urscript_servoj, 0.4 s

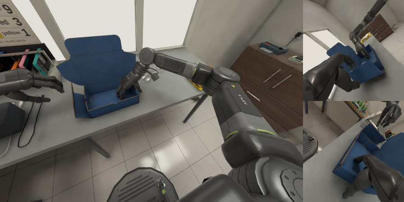R joints 95 39 -82 85 110 -68 -54, 555 -114 19, 4 -2 -100, -7 100 -3, 96, tips 15 -12 123, 24 106 124, 6 106 125, -10 40 66, -22 39 59. L joints 80 61 -55 101 122 -54 -53, 538 172 141, 24 -41 -88, -16 88 -45, 47, tips 15 -16 124, 24 -78 125, 6 -78 125, -10 -40 66, -21 -39 60. Torso joints 141. Base. Head -24 40. Camera 184 -34 447, 53 -31 -79, -40 -91 9
servoj([1.6539, 0.6787, -1.4303, 1.4795, 1.9149, -1.1820, -0.9467]) # right
rq_move(0) # right
set_thumb([0.015, -0.012, 0.123]) # right
set_index([0.024, 0.106, 0.124]) # right
set_middle([0.006, 0.106, 0.125]) # right
set_ring([-0.010, 0.040, 0.066]) # right
set_little([-0.022, 0.039, 0.059]) # right
servoj([1.3984, 1.0594, -0.9638, 1.7620, 2.1367, -0.9478, -0.9305]) # left
rq_move(130) # left
set_thumb([0.015, -0.016, 0.124]) # left
set_index([0.024, -0.078, 0.125]) # left
set_middle([0.006, -0.078, 0.125]) # left
set_ring([-0.010, -0.040, 0.066]) # left
set_little([-0.021, -0.039, 0.060]) # left
set_torso([0.141])
set_base([0.000, 0.000, 0.0000])
set_head([-0.4200, 0.6992])

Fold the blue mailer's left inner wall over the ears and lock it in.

servoj([1.6570, 0.6707, -1.4445, 1.4758, 1.8985, -1.1890, -0.9363]) # right
set_middle([0.005, 0.105, 0.126]) # right
set_little([-0.021, 0.039, 0.059]) # right
servoj([1.2015, 1.0233, -0.8820, 1.6989, 2.2931, -0.8969, -1.1958]) # left
rq_move(131) # left
set_little([-0.021, -0.039, 0.059]) # left
set_base([0.000, 0.000, 0.0003])
